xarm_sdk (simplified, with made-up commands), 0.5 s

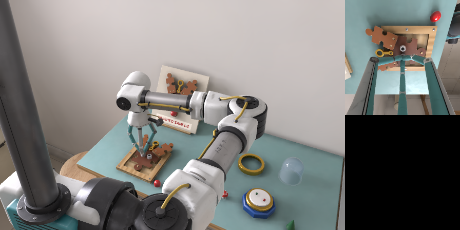R 510 61 858, 0 1 -100, -79 62 0, 0, tips 0 -7 199, 4 1 198, -5 3 199. Camera -223 -326 1671, 74 27 -62, 33 -94 -1
arm.set_servo_cartesian([510.5, 61.5, 858.1, 179.8, 0.3, -128.0])
arm.set_gripper_position(0)
arm.move_thumb(0.0, -7.2, 198.9)
arm.move_index(4.2, 1.2, 197.7)
arm.move_middle(-4.8, 3.3, 198.5)

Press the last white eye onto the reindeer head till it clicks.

arm.set_servo_cartesian([498.8, 49.2, 884.2, 179.7, 0.2, -123.2])
arm.set_gripper_position(175)
arm.move_thumb(0.0, -25.0, 199.8)
arm.move_index(21.4, 12.1, 199.7)
arm.move_middle(-21.6, 12.5, 199.7)
